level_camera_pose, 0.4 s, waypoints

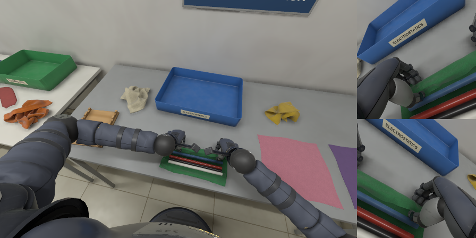R 181 621 281, -12 99 3, 21 0 98, 24, tips 15 27 124, 21 66 125, 4 66 125, -12 67 122, -28 68 109. L 13 622 320, 11 99 -3, -22 0 -98, 24, tips 15 -28 125, 21 -67 126, 4 -66 125, -13 -67 121, -28 -68 109. Base. Head 10 52. Camera 641, 0 79 61, 100 0 0
R545655320488599503521500598024t500500500i500500500m500500500r500500500l500500500 L503656330511599497478500402024t500500500i500500500m500500500r500500500l500500500 B500500500 E500500

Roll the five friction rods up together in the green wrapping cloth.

R545656320488599503521500598024r500501500 Lt501501500
